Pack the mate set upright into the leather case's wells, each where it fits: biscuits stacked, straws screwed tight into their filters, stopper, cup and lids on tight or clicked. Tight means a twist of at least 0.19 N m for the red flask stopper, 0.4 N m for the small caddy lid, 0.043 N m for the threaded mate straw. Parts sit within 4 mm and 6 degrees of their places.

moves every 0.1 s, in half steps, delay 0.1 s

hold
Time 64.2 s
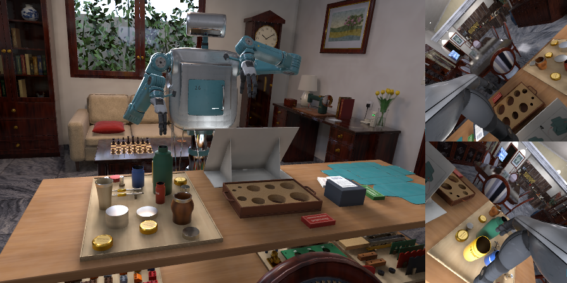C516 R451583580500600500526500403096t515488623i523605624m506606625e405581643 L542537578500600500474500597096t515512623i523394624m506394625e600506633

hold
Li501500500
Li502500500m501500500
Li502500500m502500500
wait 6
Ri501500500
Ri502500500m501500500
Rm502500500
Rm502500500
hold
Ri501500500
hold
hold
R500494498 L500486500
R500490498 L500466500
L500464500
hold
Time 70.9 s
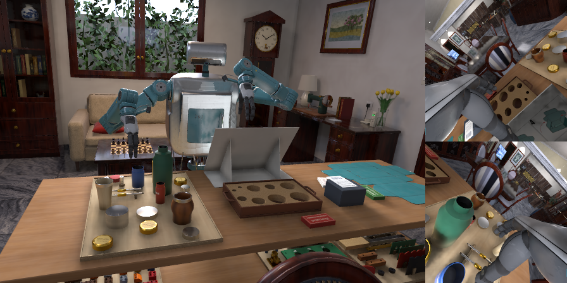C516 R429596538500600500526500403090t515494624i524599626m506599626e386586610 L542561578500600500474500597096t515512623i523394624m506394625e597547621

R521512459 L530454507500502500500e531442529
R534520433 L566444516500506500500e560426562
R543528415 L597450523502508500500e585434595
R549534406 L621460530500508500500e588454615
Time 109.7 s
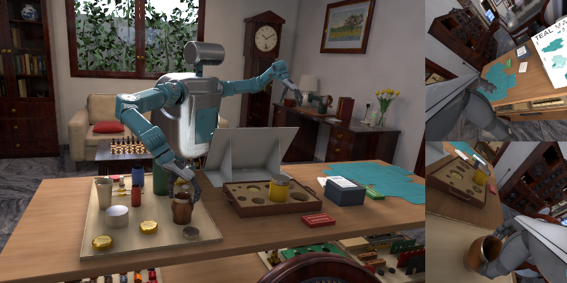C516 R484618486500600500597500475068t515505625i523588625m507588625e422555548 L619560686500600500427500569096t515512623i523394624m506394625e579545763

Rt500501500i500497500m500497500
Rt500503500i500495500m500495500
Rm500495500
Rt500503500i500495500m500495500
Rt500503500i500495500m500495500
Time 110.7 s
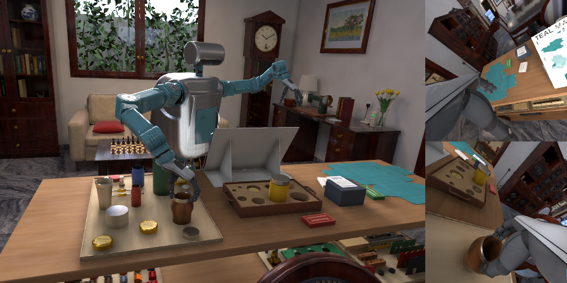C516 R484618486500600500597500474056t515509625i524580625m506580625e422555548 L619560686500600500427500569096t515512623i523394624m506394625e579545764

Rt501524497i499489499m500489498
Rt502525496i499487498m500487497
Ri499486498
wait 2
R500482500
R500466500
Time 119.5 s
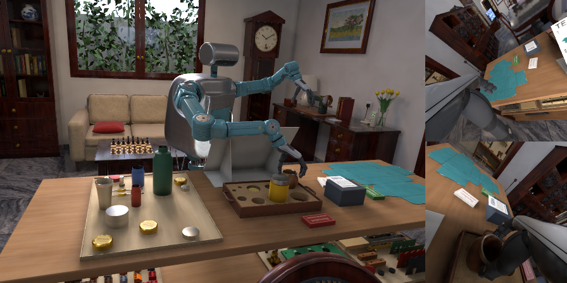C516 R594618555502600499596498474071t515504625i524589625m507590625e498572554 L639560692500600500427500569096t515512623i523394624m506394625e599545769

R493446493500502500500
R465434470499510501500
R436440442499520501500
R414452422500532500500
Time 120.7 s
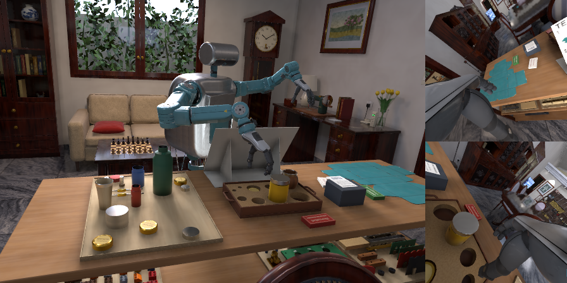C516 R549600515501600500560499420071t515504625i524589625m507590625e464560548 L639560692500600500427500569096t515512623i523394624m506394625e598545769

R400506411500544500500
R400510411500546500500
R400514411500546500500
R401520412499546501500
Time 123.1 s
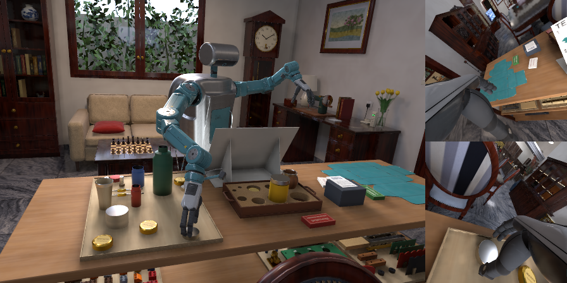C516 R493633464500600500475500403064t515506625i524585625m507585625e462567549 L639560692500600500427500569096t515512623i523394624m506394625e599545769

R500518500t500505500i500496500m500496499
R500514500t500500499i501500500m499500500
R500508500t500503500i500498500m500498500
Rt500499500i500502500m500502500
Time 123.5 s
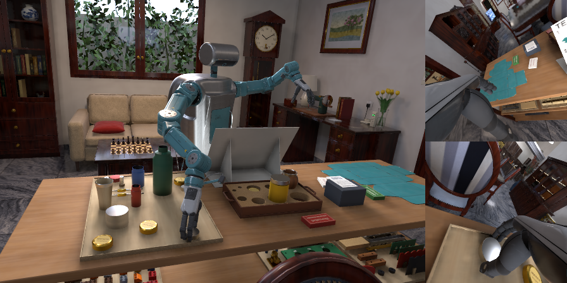C516 R493636464500600500475500403059t515509624i524583625m506584625e463569549 L639560692500600500427500569096t515512623i523394624m506394625e599545769

hold
Rt500502500i500497500m500497500
Rt500504500i500495500m500495500
Rt500504500
Rt500504500i500495500m500495500
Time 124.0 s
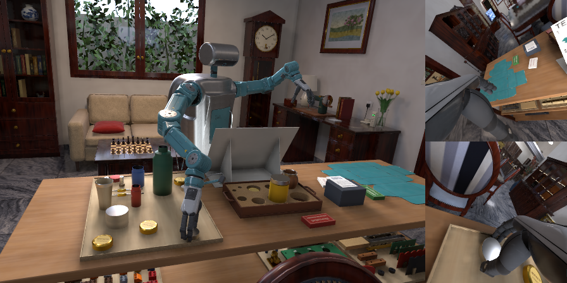C516 R493636464500600499474499403055t515511625i524582625m507581625e463569549 L639560692500600500427500569096t515512623i523394624m506394625e599545769

Rt500504500i500495500m500495500
Ri500498500m500499500
Rt501515498i499494499m500495499
Rt502527495i499489498m500490497
Rt502529494i499487498m499487497
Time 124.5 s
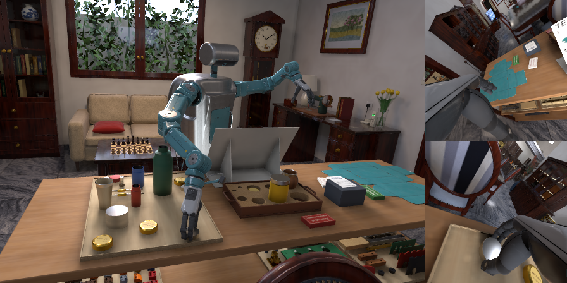C516 R493636464500600500475500403049t515514624i524578625m507579625e463569549 L639560692500600500427500569096t515512623i523394624m506394625e599545769

Rt502530493i499484497m499484496
hold
hold
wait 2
R500482500
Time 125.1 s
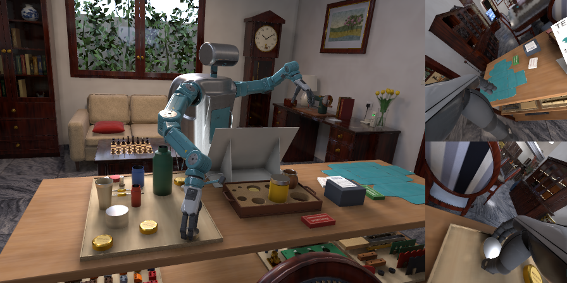C516 R493636464500600500475500403047t516515624i525577625m506578625e463569549 L639560692500600500427500569096t515512623i523394624m506394625e599545769

R500462500
R500444500
R500438500
R500444500
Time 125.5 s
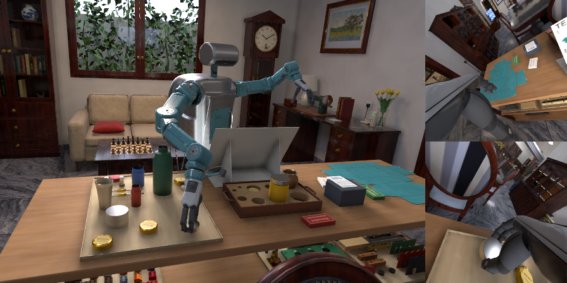C516 R493628464500600500475500403047t516515624i525577625m506578625e461566549 L639560692500600500427500569096t515512623i523394624m506394625e599545769

R500458500
R500478500
hold
hold
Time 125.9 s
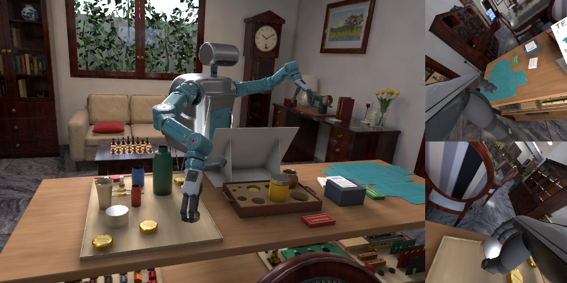C516 R493621464500600500475500403047t516515624i525577625m506578625e458563549 L639560692500600500427500569096t515512623i523394624m506394625e599545769

hold
B498498500
B493492500
B486483500
B478475500
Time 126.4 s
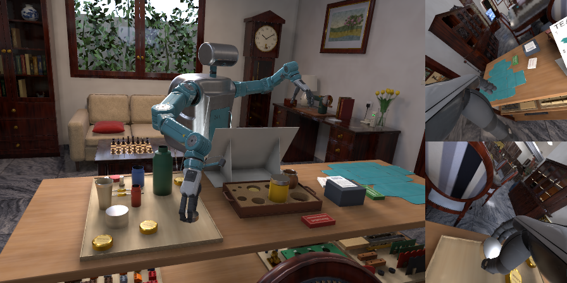C516 R491621464500600500475500403047t516515624i525577625m506578625e457563548 L637561692500600500427500569096t515512623i523394624m506394625e597545769

B471467500
B465461500
B461456500
B459453500
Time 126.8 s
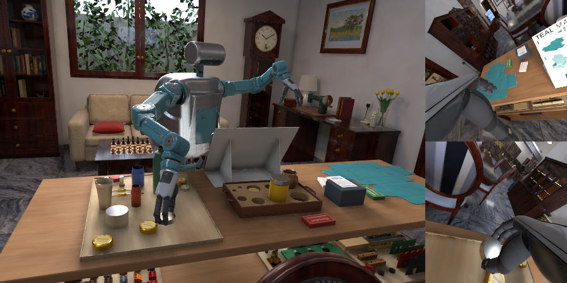C516 R471621458500600500475500403047t516515624i525577625m506578625e439563544 L617560686500600500427500569096t515512623i523394624m506394625e579545764

B458451501
B457451501
B458453500
B461456500
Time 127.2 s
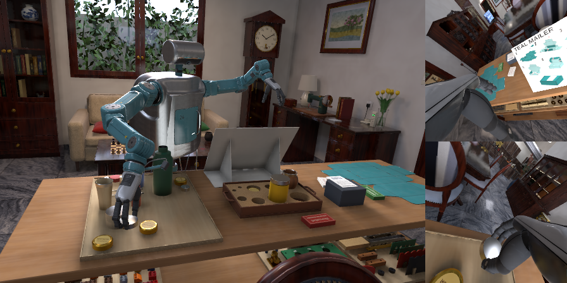C516 R444621451500600500475500403047t516515624i525577625m506578625e412563536 L589560679500600500427500568096t515512623i523394624m506394625e552545757

B466460500
B471466500
Rt500529493i497485497m501485496 B476473500
R501498501 B483481500
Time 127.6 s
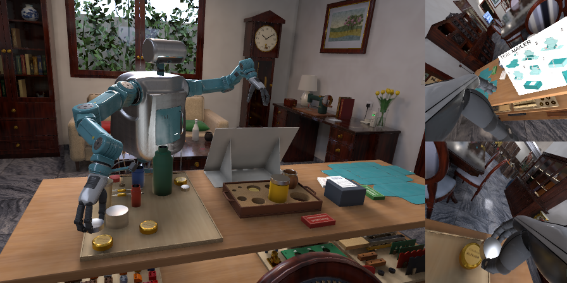C516 R422621444500600500475500403047t516515624i525577625m506578625e390563530 L568560672500600500427500568096t515512623i523394624m506394625e529545750

B491490500
hold
hold
hold
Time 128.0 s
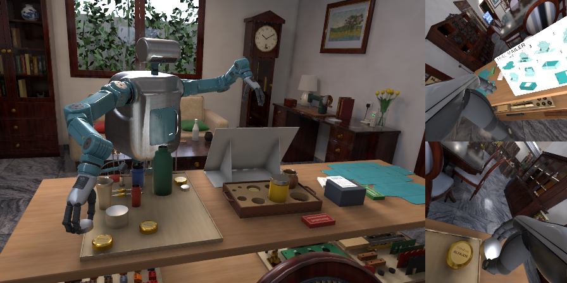C516 R417621443500600500475500403047t514515624i524577625m507578625e382563528 L563560671500600500427500568096t515512623i523394624m506394625e522545748

Rt503529493
hold
hold
hold
R516488518500494500500
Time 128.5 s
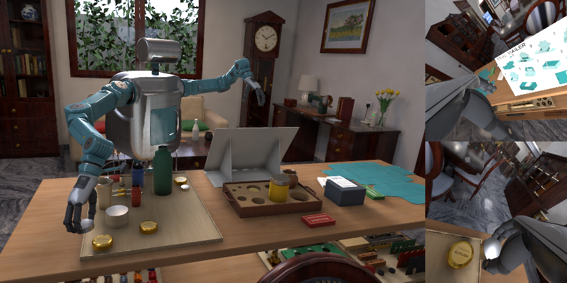C516 R418621443500600500475500403047t514515624i524577625m507578625e383563528 L563560672500600500427500568096t515512623i523394624m506394625e523545749

R532476536500484500500
R541466553500464500500
R546464562500444500500
R544462567501434499500
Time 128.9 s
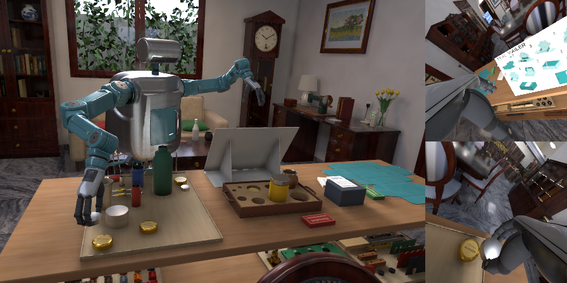C516 R424616451500600499492499400047t514515624i524577625m507578625e374559530 L563560671500600500427500568096t515512623i523394624m506394625e523545749

R541462567503430500500
R537464565503430500500
R533464567501430499500t504530493
R532464568501428499500
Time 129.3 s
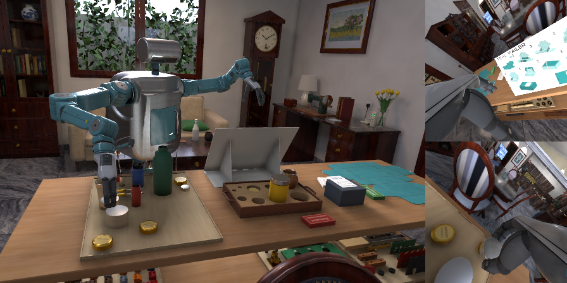C516 R432609464500600500535500406047t514515624i524577625m507578625e366554532 L563560671500600500427500568096t515512623i523394624m506394625e523545749

R529462571500428500500
R526464571501428499500
R523464572501430499500
R520464572501430499500
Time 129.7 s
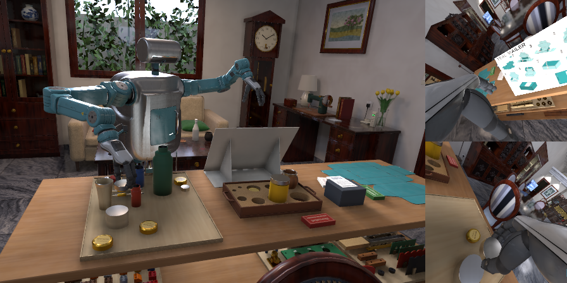C516 R437602478500600499576500435047t516515625i524577625m507578625e360549535 L563560672500600500427500568096t515512623i523394624m506394625e523545749

R518466574503428500500
R515468577503428500500
R512468577501428499500
R508470579501430499500
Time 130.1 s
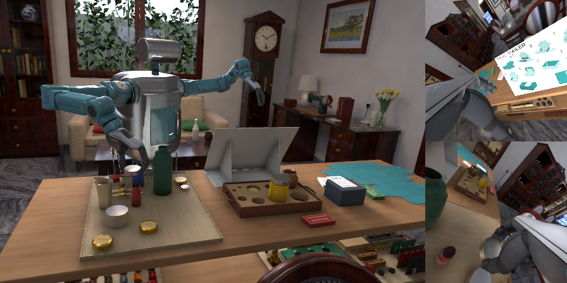C516 R441595494500600500598500480047t516515625i524577625m507578625e358547536 L563560671500600500427500568096t515512623i523394624m506394625e523545749

R505470579500430500500
R502474579501428501500
R498476581503428500500
R495478581503428500500
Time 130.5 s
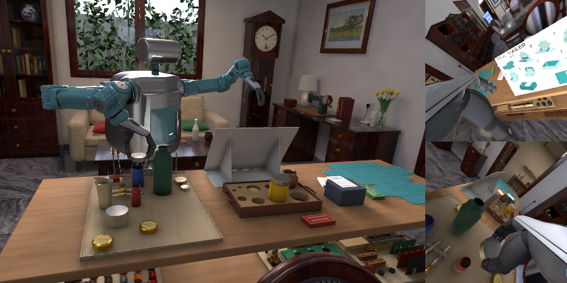C516 R442589510500600499596500529047t516515625i524577625m507578625e359547536 L563560672500600500427500568096t515512623i523394624m506394625e523545749

R491482579503430500500
R487486581500428500500
R484492581500428500500t501530493
R481498578501430501500
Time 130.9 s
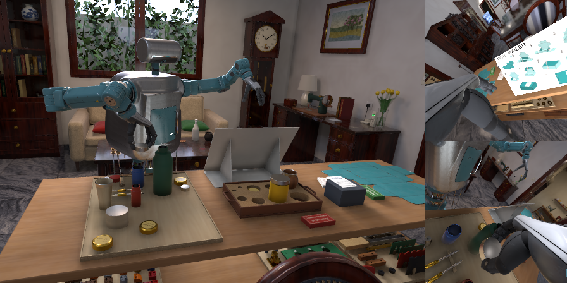C516 R440585527500600500569500572047t516515625i524577625m507578625e362548534 L563560671500600500427500568096t515512623i523394624m506394625e523545749

R478506576503430500500
R475520573503428500500
R471534569501430501500
R473554557501442501500
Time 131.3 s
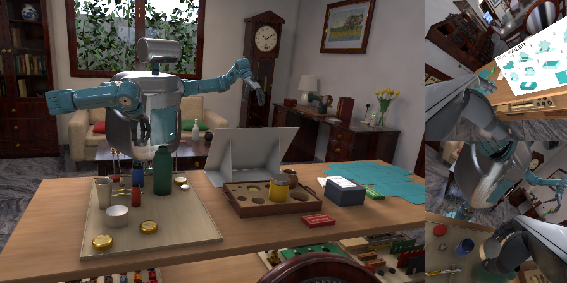C516 R435587543500600500526500597047t515515624i524577625m507578625e365551533 L563560671500600500427500568096t515512623i523394624m506394625e523545748

R480572542501456501500
R488578524501472501500
R495574509e501508499
R499562501
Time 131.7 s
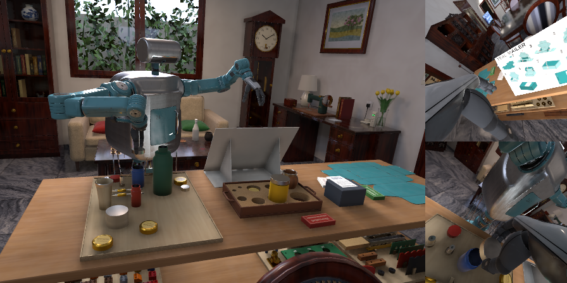C516 R431600552500600500492500600047t515515624i524577625m507578625e367554532 L563560672500600500427500568096t515512623i523394624m506394625e523545749

R500546500
R499526501
R500510500
hold
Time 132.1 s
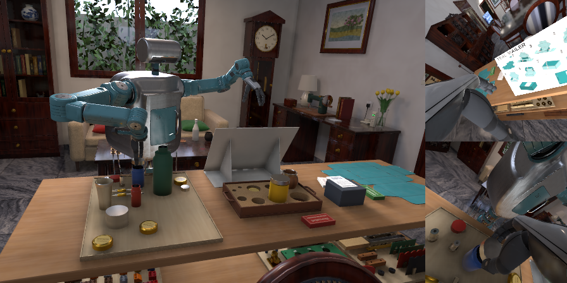C516 R431610552499600500491500600047t515515624i524577625m507578625e367555532 L563560671500600500427500568096t515512623i523394624m506394625e523545748

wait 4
R500498500
hold
hold
hold
R501510499500500497500
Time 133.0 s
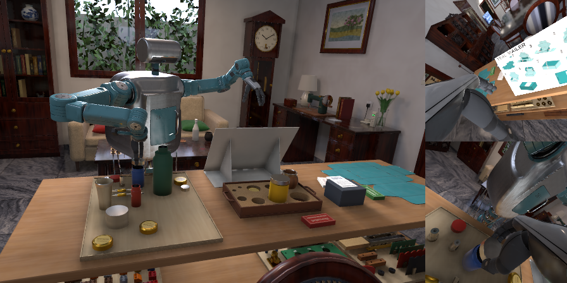C516 R431610552499600500492500600047t515515624i524577625m507578625e367555532 L563560672500600500427500568096t515512623i523394624m506394625e523545748

R501518499
R500520500
R500516500501500499500
R500512500
